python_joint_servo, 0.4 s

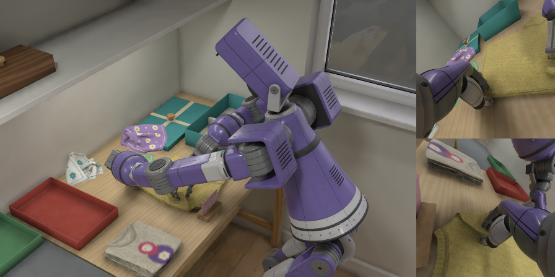R joints 86 26 -92 107 36 -51 38, 424 76 18, 2 3 -100, 58 82 3, 22, tips 15 28 124, 21 65 125, 4 65 125, -13 66 121. L joints 93 24 -82 45 117 -54 -74, 620 108 16, 2 -7 -100, -25 96 -7, 22, tips 15 -28 124, 21 -65 126, 4 -65 125, -13 -66 121. Torso joints 425. Base. Camera -459 1295 1281, 44 -70 -55, -85 -53 0
right.servo_j([1.493, 0.454, -1.609, 1.873, 0.625, -0.887, 0.665])
right.gripper.move(0.022)
right.move_thumb(0.015, 0.028, 0.124)
right.move_index(0.021, 0.065, 0.125)
right.move_middle(0.004, 0.065, 0.125)
right.move_ring(-0.013, 0.066, 0.121)
left.servo_j([1.623, 0.427, -1.437, 0.779, 2.047, -0.950, -1.283])
left.gripper.move(0.022)
left.move_thumb(0.015, -0.028, 0.124)
left.move_index(0.021, -0.065, 0.126)
left.move_middle(0.004, -0.065, 0.125)
left.move_ring(-0.013, -0.066, 0.121)
torso.move(0.425)
base.move(0.000, 0.000, 0.000)

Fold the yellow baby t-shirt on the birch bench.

right.servo_j([1.495, 0.440, -1.607, 1.856, 0.632, -0.887, 0.661])
right.gripper.move(0.007)
right.move_thumb(0.015, 0.036, 0.124)
right.move_index(0.021, 0.056, 0.126)
right.move_middle(0.004, 0.056, 0.126)
right.move_ring(-0.013, 0.057, 0.122)
left.servo_j([1.625, 0.406, -1.442, 0.759, 2.039, -0.950, -1.276])
left.gripper.move(0.007)
left.move_thumb(0.015, -0.035, 0.125)
left.move_index(0.021, -0.055, 0.126)
left.move_middle(0.004, -0.056, 0.125)
left.move_ring(-0.013, -0.057, 0.122)
